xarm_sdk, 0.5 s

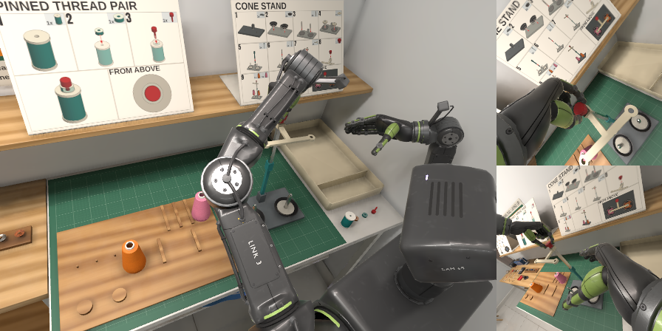R 358 -284 1183, 16 89 -42, 98 -18 0, 96, tips 15 -12 123, 21 106 124, 4 106 125, -13 107 122, -28 104 102. L 519 -116 1203, 1 0 -100, -85 53 -1, 6, tips 1 -32 124, 26 -61 125, 6 -44 69, -10 -42 62, -22 -41 56. Base. Camera 43 415 1681, 53 -48 -70, -56 -81 14
right.set_servo_cartesian([358.2, -284.4, 1182.7, 179.9, -65.3, 80.0])
right.set_gripper_position(850)
right.move_thumb(15.0, -12.0, 123.1)
right.move_index(21.1, 105.7, 124.2)
right.move_middle(4.0, 106.2, 125.3)
right.move_ring(-12.5, 106.7, 121.6)
right.move_little(-28.1, 104.4, 102.2)
left.set_servo_cartesian([518.6, -116.3, 1203.0, -179.4, 0.2, -122.2])
left.set_gripper_position(49)
left.move_thumb(1.2, -32.1, 123.9)
left.move_index(26.1, -61.2, 125.2)
left.move_middle(6.2, -44.1, 69.0)
left.move_ring(-9.9, -41.6, 62.2)
left.move_little(-21.6, -40.8, 55.8)
base.move(0.0, 0.0, 0.0)

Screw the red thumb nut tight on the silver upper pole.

right.set_servo_cartesian([358.2, -284.4, 1182.6, 179.9, -65.3, 80.0])
right.move_thumb(14.9, -11.9, 123.1)
right.move_index(21.1, 105.6, 124.3)
right.move_middle(3.9, 106.2, 125.3)
right.move_ring(-12.6, 106.7, 121.6)
right.move_little(-28.2, 104.3, 102.2)
left.set_gripper_position(101)
left.move_thumb(0.7, -26.7, 123.7)
left.move_index(29.2, -65.9, 125.2)
left.move_middle(6.2, -44.1, 69.1)
left.move_ring(-9.9, -41.6, 62.4)
left.move_little(-21.4, -40.8, 55.8)
base.move(-0.1, 0.2, 0.0)
